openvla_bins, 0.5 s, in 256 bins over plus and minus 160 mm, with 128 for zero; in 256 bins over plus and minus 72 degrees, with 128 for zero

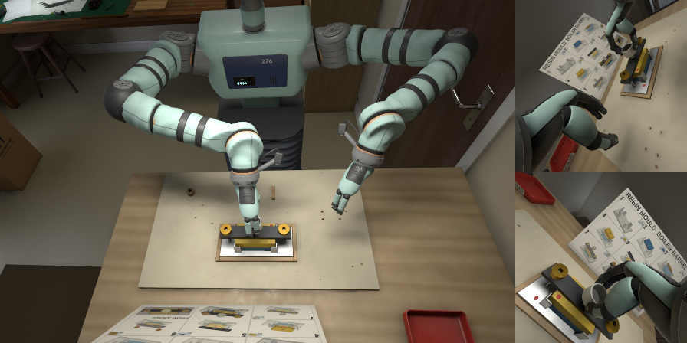R -8 122 750, 8 60 79, -3 80 -60, 29, tips 13 19 104, 20 61 105, 5 61 105. L 204 68 742, 7 58 81, 53 -71 47, 36, tips 12 -15 105, 20 -64 105, 6 -64 105. Base. Camera 1683, -7 -59 -81

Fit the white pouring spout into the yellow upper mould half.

128 134 133 127 128 129 45 128 128 128 128 128 128 128 128 128 128 128 128 128 128 128 115 128 128 128 128 128 128 128 128 128 128 128 128
